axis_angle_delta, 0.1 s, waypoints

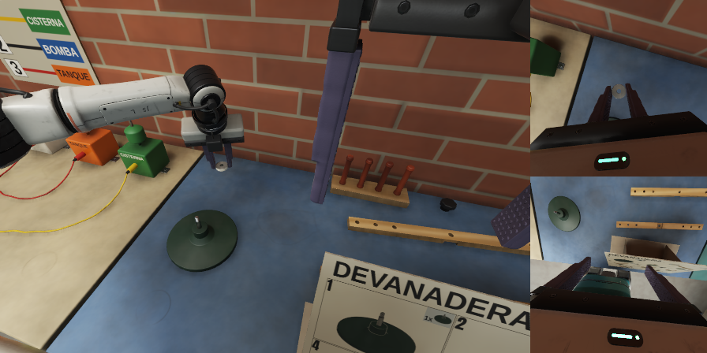R 301 -45 371, 0 0 -100, 0 -100 0, 128. L 592 292 102, 32 15 -93, 44 -90 0, 32. Base. Head 18 43. Camera 149 25 514, 70 22 -68, 30 -95 0

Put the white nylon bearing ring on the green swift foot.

right position: 0.0 0.0 0.0; rotation: -0.45 -0.89 -0.05 0.1
left position: -11.2 -1.2 4.0; rotation: -0.11 0.81 0.57 0.9; gripper: 2.2
base: 0.0 0.0 0.0
